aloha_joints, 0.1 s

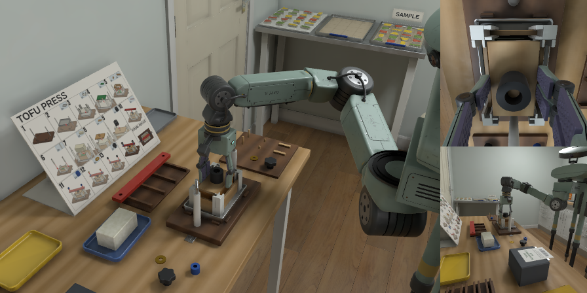R joints 66 107 -79 112 -70 94 -41, 660 -49 99, 0 1 -100, 100 0 0, 58. Torso joints 600. Base. Camera 234 796 802, 37 -76 -54, -89 -45 1
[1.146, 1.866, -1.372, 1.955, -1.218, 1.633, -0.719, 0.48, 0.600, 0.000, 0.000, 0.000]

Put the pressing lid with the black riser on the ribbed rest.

[1.146, 1.871, -1.366, 1.951, -1.211, 1.639, -0.721, 0.39, 0.600, 0.000, 0.000, 0.000]
